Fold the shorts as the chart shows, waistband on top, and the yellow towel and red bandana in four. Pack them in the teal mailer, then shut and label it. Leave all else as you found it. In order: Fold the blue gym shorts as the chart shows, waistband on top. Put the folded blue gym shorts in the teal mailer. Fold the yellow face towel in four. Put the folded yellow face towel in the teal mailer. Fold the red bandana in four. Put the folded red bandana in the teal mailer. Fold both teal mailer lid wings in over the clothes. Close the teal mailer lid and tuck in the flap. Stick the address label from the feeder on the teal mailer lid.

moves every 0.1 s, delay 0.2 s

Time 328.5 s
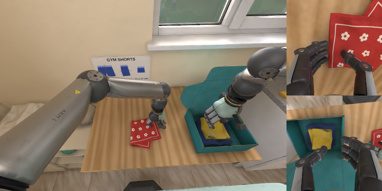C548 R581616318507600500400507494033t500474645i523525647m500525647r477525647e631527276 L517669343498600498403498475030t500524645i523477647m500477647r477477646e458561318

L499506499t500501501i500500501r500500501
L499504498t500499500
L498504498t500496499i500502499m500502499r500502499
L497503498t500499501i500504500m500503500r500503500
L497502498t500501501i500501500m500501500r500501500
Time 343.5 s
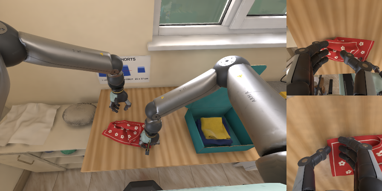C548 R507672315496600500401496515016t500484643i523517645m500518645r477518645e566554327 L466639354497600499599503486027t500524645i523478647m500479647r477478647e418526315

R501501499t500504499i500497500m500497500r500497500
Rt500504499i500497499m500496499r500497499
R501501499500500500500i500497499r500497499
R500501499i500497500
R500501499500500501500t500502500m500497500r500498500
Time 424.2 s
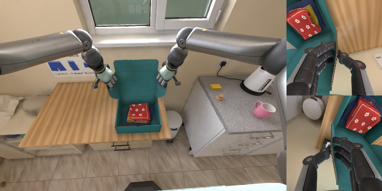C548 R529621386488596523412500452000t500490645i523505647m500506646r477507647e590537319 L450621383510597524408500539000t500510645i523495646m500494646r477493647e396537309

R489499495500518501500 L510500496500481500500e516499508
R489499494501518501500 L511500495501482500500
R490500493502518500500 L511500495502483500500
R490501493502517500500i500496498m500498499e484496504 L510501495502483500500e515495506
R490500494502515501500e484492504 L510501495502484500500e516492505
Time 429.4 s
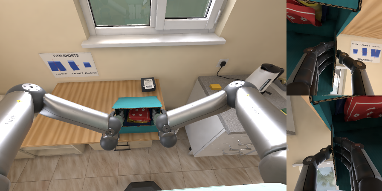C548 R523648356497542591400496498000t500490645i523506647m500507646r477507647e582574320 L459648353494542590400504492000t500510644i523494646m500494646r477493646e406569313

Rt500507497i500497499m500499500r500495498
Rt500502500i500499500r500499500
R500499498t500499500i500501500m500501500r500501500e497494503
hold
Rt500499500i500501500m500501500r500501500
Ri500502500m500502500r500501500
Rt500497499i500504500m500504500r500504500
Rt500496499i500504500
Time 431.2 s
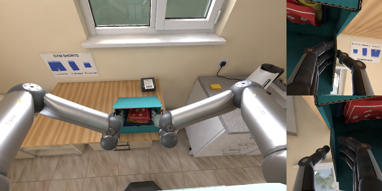C548 R523647352497547588400497498020t500479645i523518647m500518647r477518647e586572319 L459648353494542590400504492000t500510644i523494646m500494646r477493646e407569313

R502491481495499498500t500499500i500502500m500501500r500502500e527521476
R502492484495499499500t500497500i500503500m500503500r500504500e524519477
R502492489494499501500t500499500i500501500m500501500r500501500e521512480
R504493493492501507500t500497500i500503500m500503500r500502500e518499486
R506494495490504512500t500499500i500501500m500501500e519486492
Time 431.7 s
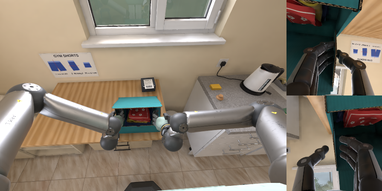C548 R524643344496556583400499496027t500477645i523522647m500521647r477522647e601584306 L459648353494542590400504492000t500510644i523494646m500494646r477493646e406569313

R510495497489505513500t500498500i500502500m500502500r500502500e522469497
R513495498489505514500e527457494
R514495498489505514500t500498500i500502500m500502500r500502500e531463485
R515495498489505514500i500501500e531475476
R514495499489505515500t500498500i500502500m500502500r500502500
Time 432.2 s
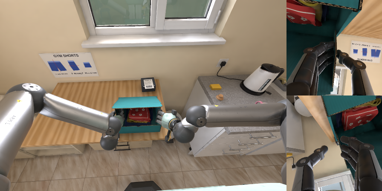C548 R530641342488569571403477507031t500475645i523524647m500524647r477524647e614574301 L459648353494542590400504492000t500510644i523494646m500494646r477493646e407569313

R513495499489505515500m500501500
R511495499488505514500t500498500i500502500m500502500r500502500
R508495499489505514500m500501500r500501500
R505494500491505514500i500502500m500502500r500501500
R504493499492505515500i500501500
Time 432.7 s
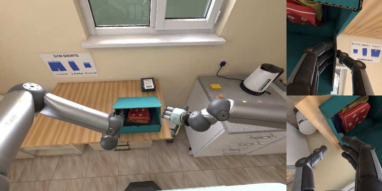C548 R536640341475578557414455524036t500472646i523526647m500526647r477526647e628564287 L459648353494542590400504492000t500510644i523493646m500494646r477494646e407569313

R503490499494505515500t500499500i500501500r500501500
R503489499494505515500t500499499 Lt500490495r500503499
R503488499493505515500t500498499i500501499m500501499r500502499
R503487499493505514500m500501500
R502486499494506514500i500501500
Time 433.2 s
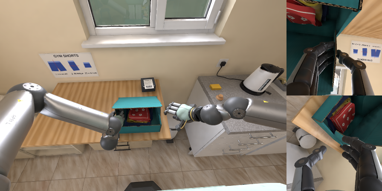C548 R538635341458576550433437539039t500471645i523527647m500527647r477527647e635561275 L458648353494542590400504492000t500510644i523493646m500494646r477493646e407569313

R501485499494506515500t500499500i500502500m500502500r500501500
R501486499493505515500t500499500m500501500
R502486499493505515500t500499500m500501500r500501500
R501486498494505515500m500501500
R499487497494505514500t500499500
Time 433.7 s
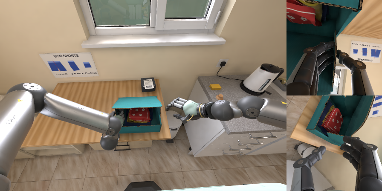C548 R539627341443568546457428554042t500470645i523529646m500529647r477529646e639557266 L459648353494542590400504492000t500510644i523493646m500494646r477493646e407569313

R497487497496503513500
R494486497498501511500
R489486495499500511500
R484486493499500511500
R481487493499500511500
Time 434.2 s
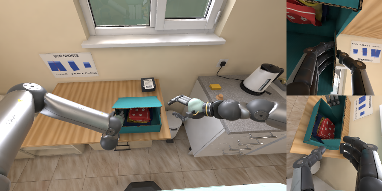C548 R537620340430556545479424562043t500469645i523530646m500530647r477529646e640555259 L459648353494542590400504492000t500510644i523493646m500494646r477493646e407569313

R479488494499500511500
R478492494499500511500
R477495496499500509500
R477498497499502504500m500499500
R476499498500503499500
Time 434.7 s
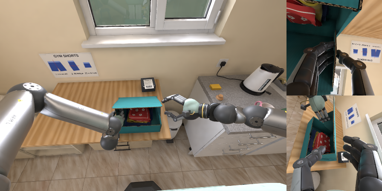C548 R526614337420542544495423564043t500469645i523530646m500530647r477530646e640557261 L459648354494542590400504492000t500510644i523493646m500494646r477493646e407569314

R474500499501503497500t500504500i500498500m500498500r500498500e490508526
R472501501501504497500t500502500
R470502503500504497500t500503500r500499500
R474503502500503497500t500499500
R485502500t500499500
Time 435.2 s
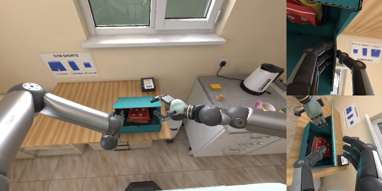C548 R512614338424543548497423564040t500471645i523528646m500528647r477528646e636562272 L459648353494542590400504492000t500510644i523493646m500494646r477493646e407569313

Rt500499500
hold
hold
hold
hold
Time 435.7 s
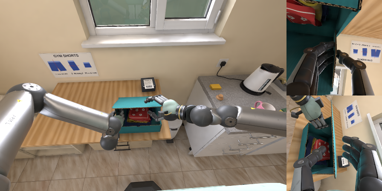C548 R507615338425544550497423564040t500470645i523528646m500528647r477528646e632566280 L459648353494542590400504492000t500510644i523493646m500493646r477493646e406569313

R499499500
R499500501
hold
hold
R489502501500502499500m500499500
R478505503500504497500t500504500i500496500m500496500r500496500
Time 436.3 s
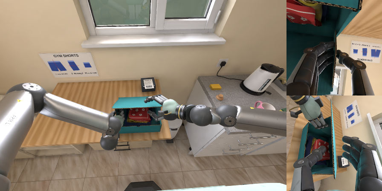C548 R507616339425544550497423564040t500470645i523528646m500528647r477528646e632566280 L459648353494542590400504492000t500510644i523493646m500493646r477493646e407569313

R475505504500504496500i500495500m500495500
R479505504500504496500t500505500m500495500r500496500
R483504503500504497500t500504500i500495500m500495500r500496500
R486503502501504497500t500504500i500495500m500495500r500496500
R491502500501504497500t500504500m500495500r500496500
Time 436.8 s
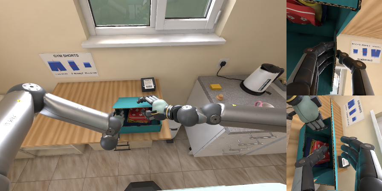C548 R497618342431548554497424564031t500474645i523523646m500523647r477524646e624571290 L459648353495542590400504492000t500510644i523493646m500493646r477493646e407569313

R494500499500504497500t500504500i500496500m500496500r500496500
R497499499t500504500r500496500
Rt500502500i500499500r500499500
Rt500505498i500497499m500497499r500498499
Rt500502500i500498500m500498500r500498500
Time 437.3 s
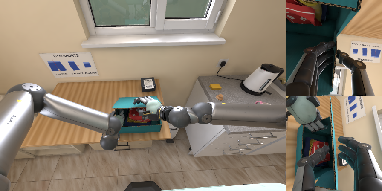C548 R494619342437551558497423564020t500479645i523518646m500517647r477519646e618573297 L459648353494542590400504492000t500510644i523494646m500493646r477493646e407569313

Rt500504500i500496500m500495500r500496500
Rr500497501
Rt500503501i500496501m500495500r500496501
Rt500504500i500496500m500495500r500496500
Rt500504500i500495500m500495500r500495500
Rt500504500i500494500m500495500r500494500
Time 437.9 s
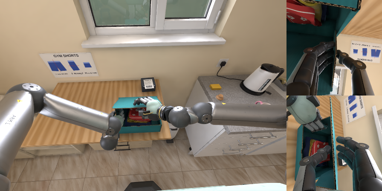C548 R494619342437551558497423564010t500484645i523513647m500512647r477514647e618573297 L459648353494542590400504492000t500510644i523494646m500493646r477493646e407569313

Rt500504500i500495500m500495500r500495500
Rt500504501i500495500m500496500r500495500
Rt500504501i500496500m500500499r500495500
Rt500502499i500499499m500498499r500499499
R499500499t500505497i500497498m500495498r500498498
Rt500509494i500495497m500493497r500496497
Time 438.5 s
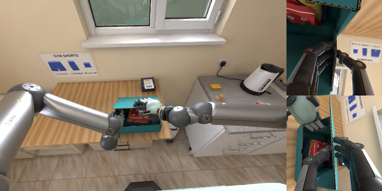C548 R494619342437551558497423564001t500489646i523507647m500507647r477507647e618573297 L459648353494542590400504492000t500510644i523494646m500493646r477493646e406569313

Rr500495498
Rt500509496i500494498m500493498
hold
Ri500495498
Rt500510496
hold
Lt500493498m500503499r500503499
Lt500498499i500501499m500501499r500501499
Lt500501500i500499500m500499500r500499500e502495502
hold
Li500499500m500499500r500499500
Lt500501499i500498500m500498500r500499500
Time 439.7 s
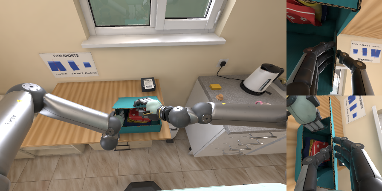C548 R494619342437551558497423564000t500490644i523506646m500506647r477506646e618573297 L459648353494542590400504492000t500511645i523493646m500493646r477492646e406568313

Lt500503499i500496500m500497500r500497500
Lm500497500r500497500
Lt500503500r500497500
hold
Lt500502500i500498500m500497500r500497500
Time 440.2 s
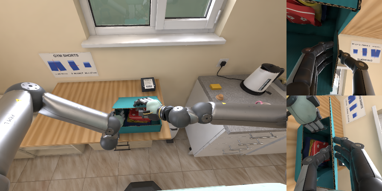C548 R494619342437551558497423564000t500490644i523506646m500506647r477506646e618573297 L459648353494543590400504492007t500514644i523490646m500490646r477490646e406568313

L500498497t500507500i500493500m500493500r500493500
L500498496t500503500i500496500m500496500r500496500
L500497493498500500500t500505500i500494500m500494500r500495500e496497499
L501496489496501501500e491497496
L501494484494501501500t500503500i500495500m500495500r500496500e481505490
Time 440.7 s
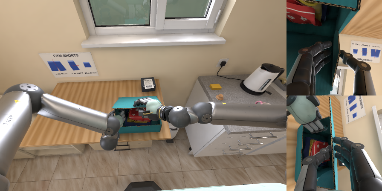C548 R494619342437551558497423564000t500490644i523506646m500506647r477506646e618573297 L459648353494543590400504492017t500520644i523484646m500485646r477484646e405569312

L500493481494501501500e473516482
L500492480495502500500t500502500i500497500m500497500r500496500e473521477
L500491481495502500500t500502500i500497500m500497500e475523475
L500491484495501501500r500497500e477521473
L499492487494501501500r500499500e479516474
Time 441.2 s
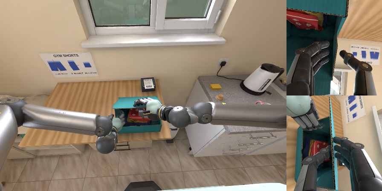C548 R494619342437551558497423564000t500490644i523506646m500506647r477506646e618573297 L459645344496552585400502494026t500523644i523479646m500479646r477479646e393575304

L496493492492503501500e480511475
L492494495490504501500i500501500m500501500e480517468
L487494497489505501500t500498500r500501500e485525465
L482494497489505501500t500500501e492519475
L480494498489504501500t500499500e491498491
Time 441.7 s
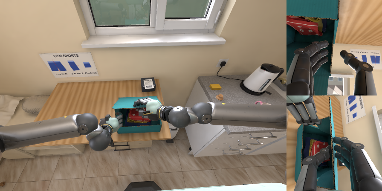C548 R494619342437551558497423564000t500490644i523506646m500506647r477506646e618573297 L456643340498565576400499498029t500524644i523478646m500478646r477477646e380587287

L480495499488503501500t500495499i500502500m500503500r500503500e487479501
L483495499488503501500t500499500i500499500m500499500r500500501e486471506
L487495499488504501500t500497500i500501500m500501500r500502500e490471508
R500500499502500500500 L491493500489508501500t500501501r500501500e490472504
R500500499504500500500 L495490502490512501500t500499500i500500501e490474500
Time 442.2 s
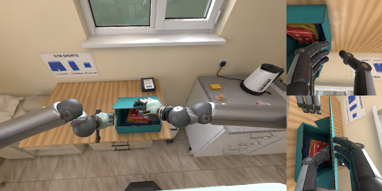C548 R494619342437551558497423564000t500490644i523506646m500506647r477506646e618573297 L446640339502580560400497507025t500521644i523479646m500479646r477479647e373584281

R499501498505500500500 L497487505490514501500t500496499i500502500m500503500r500503499e494473503
R500501498507500500500 L497484508491514502500t500498500i500502500m500502500r500503500e496474506
R500502498509500500500m500493496r500497499 L498481511491514501500t500499500m500501500r500501500e498475508
R501502499511500501500 L498479512491514501500t500498500i500502500m500501500r500501500e501475510
R501503499513500501500 L497478514491514501500t500500501i500501500e505474513
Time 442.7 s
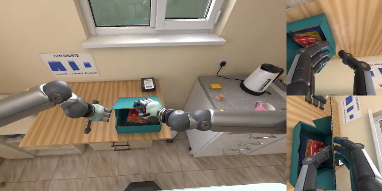C548 R494620342436545563497418557000t500490644i523507647m500506647r477506646e619577295 L444634341511590542405497530020t500519644i523480646m500481646r477482646e369570283

R501504500514501501500m500493497r500499499 L497478515491514502500t500497500i500504500m500504500r500504500e507474515
R501505500514501501500 L498478517491514502500t500496500i500505500m500504500r500505500e511475518
R501505500515501500500i500491497 L499479518491514501500t500495500m500504500e514474520
R501506500516501500500 L499481518491514501500i500505500m500504500r500504500e516474520
R501507501515501501500t500509496i500490496r500497499 L499484517491514501500t500498500i500501500m500501500r500501500e518475520
